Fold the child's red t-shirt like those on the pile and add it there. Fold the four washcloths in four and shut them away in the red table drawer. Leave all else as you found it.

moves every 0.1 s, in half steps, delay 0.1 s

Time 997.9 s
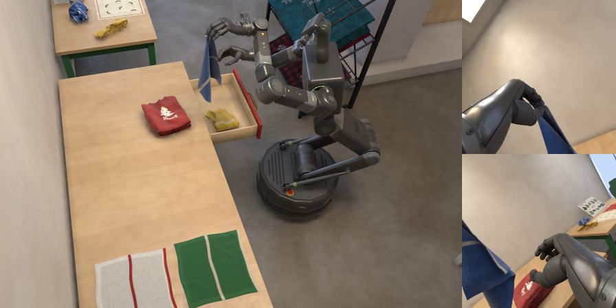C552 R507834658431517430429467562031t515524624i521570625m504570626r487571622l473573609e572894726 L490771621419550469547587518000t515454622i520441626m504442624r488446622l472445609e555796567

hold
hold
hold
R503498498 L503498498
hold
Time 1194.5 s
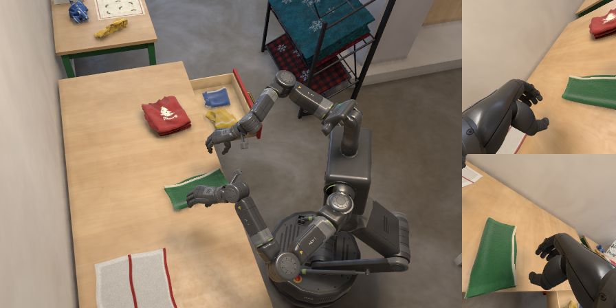C552 R502858532486599501401486502040t515519624i521574625m504574625r487575622l473576609e574816601 L488853463480598506594521472039t515480624i521426625m504426625r487425622l472423609e561838393

B505462576
B505465572
B504468565
B503472557
B503476548
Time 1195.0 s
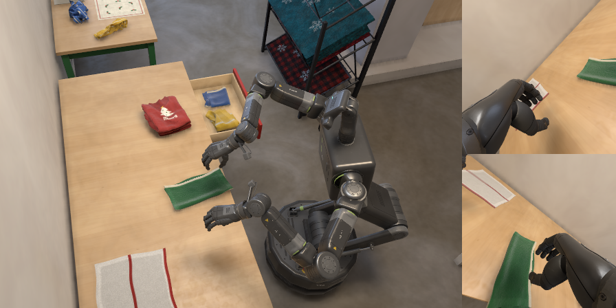C552 R500858510487599497404486474040t515519624i521574625m504574625r487575622l473576609e548816596 L506853440479598500598521500039t515480624i521426625m504426625r487425622l472423609e599838395

B502482538
B501487527
B500492516
hold
hold
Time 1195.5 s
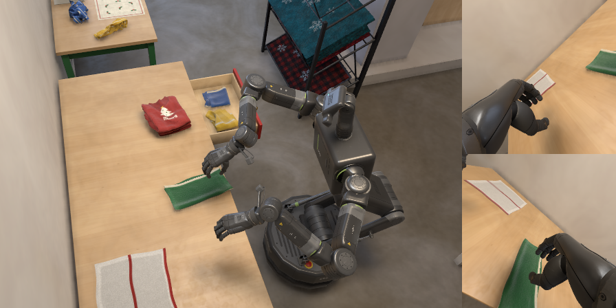C552 R500858503487599496407486466040t515519624i521574625m504574625r487575622l473576609e540816593 L513853435479598498597521509039t515480624i521426625m504426625r487425622l472423609e610838397

hold
hold
hold
hold
R506506510499500503500 L504500511500506500500
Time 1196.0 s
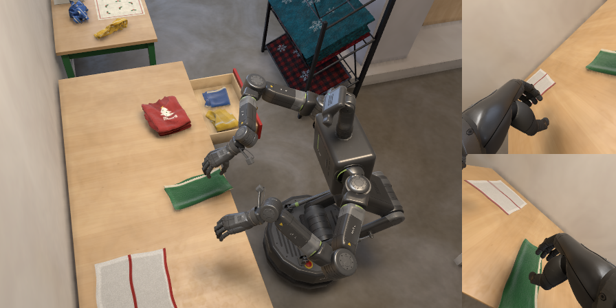C552 R500858503487599496407486466040t515519624i521574625m504574625r487575622l473576609e541816594 L513853434479598498597521509039t515480624i521426625m504426625r487425622l472423609e610838397

R511516519497498506500i500501500m500501500r500501500l500501500 L510506522500514500500
R518530531496496509500 L516512535501522502500
R524538537494494513500t500499500l500501500 L517516545499528503500
R526542540494494513500 L518518550499532503500
R526542540494496513500t500499500i500501500m500501500r501501500l500501500 L518518550501532502500
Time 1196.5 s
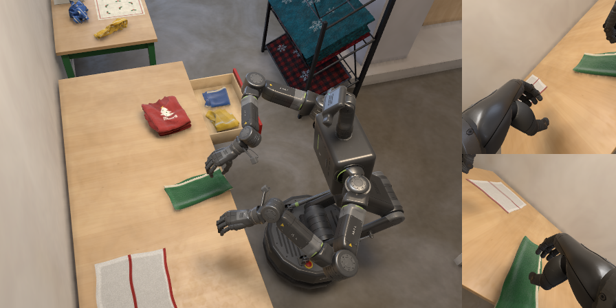C552 R504865509480598492409478464041t515519624i521575625m504575625r487575622l473577609e541820600 L515856441478598502597522493039t515480624i521426625m504426625r487425622l472423609e611839397

R526544540494496513500 L519518549501532502500
R527544542495494515500t500499500r500501500l500501500e512532549 L519520549501532502500
R525544543495494515500e515532549 L519520549501532502500
R525544543494496513500t500499500i500501500m500501500r500501500l500501500e517536548 L518518550501532502500
R526544540492496514500e517540545 L518518550501532502500
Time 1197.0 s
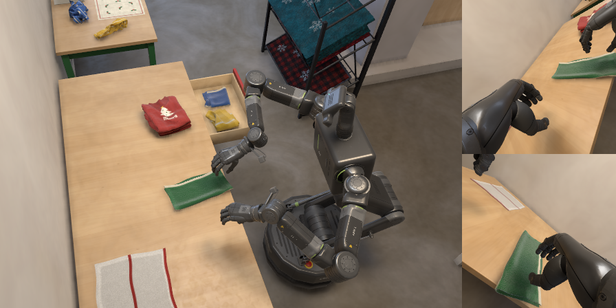C552 R510876520468594486415465462043t515518624i521576625m504576626r487577622l473578609e544830615 L520862454478597509591524465039t515480624i521426625m504426625r487425622l472423609e613842396

R526544540494494513500 L518518550501532502500
R520534535495496512500 L516516539500526500500
R515524526496498509500 L513508530500518500500
R510512513 L507504517500510500500
hold
